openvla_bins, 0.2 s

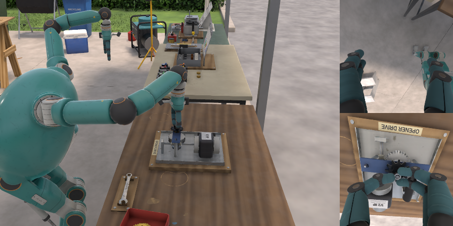R 31 57 1492, -1 90 44, -10 -44 89, 2, tips 0 -11 129, 12 10 130, -12 7 130. L -364 -345 2068, 0 90 44, 23 42 -88, 126, tips 0 75 145, 12 -74 147, -12 -74 147. Base. Camera 829, 0 -90 -44

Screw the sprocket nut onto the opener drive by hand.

127 128 128 128 209 167 1 128 128 128 128 127 128 128 128 128 128 128 128 128 128 128 255 128 128 128 128 128 128 128 128 128 128 128 128
